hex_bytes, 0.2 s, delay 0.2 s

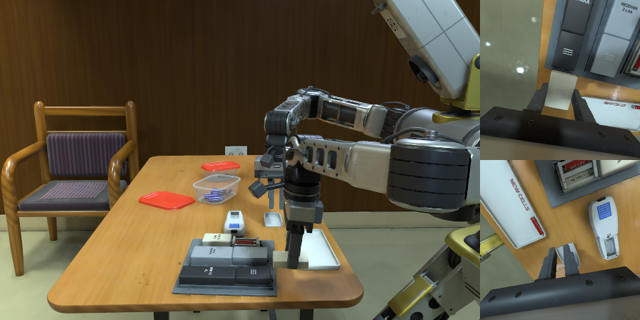R 94 366 1050, 0 100 0, -99 0 16, 14. L 100 374 768, -10 99 1, 4 0 100, 45. Base. Camera 438, 0 23 97, 100 0 0

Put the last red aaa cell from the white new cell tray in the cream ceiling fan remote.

8777A78287F07EA761DE9800800800800800800AE2800800800
